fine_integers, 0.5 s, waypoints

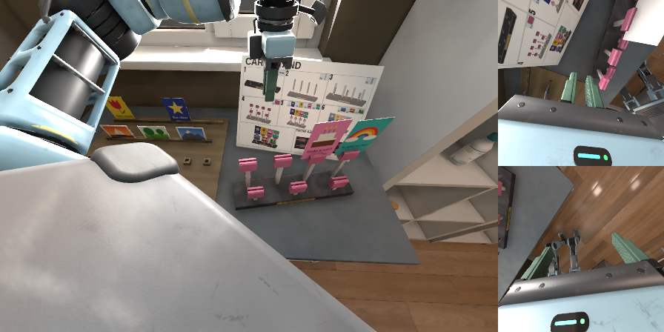R 375 -270 287, 1 1 -100, -1 -100 -1, 110. L 506 233 272, 0 -1 -100, -71 -71 0, 17. Base. Head 38 54. Camera 191 45 483, 46 36 -81, 61 -79 0
37539,-27038,28710,-31323,171,-126,11000,50608,23339,27163,28965,-11965,95,1724,0,0,0,6622,9410

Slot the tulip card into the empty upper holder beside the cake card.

37497,-27037,28684,-31334,169,-113,11000,46675,42314,24333,28605,-12728,135,2024,-9,-8,2,6618,9411
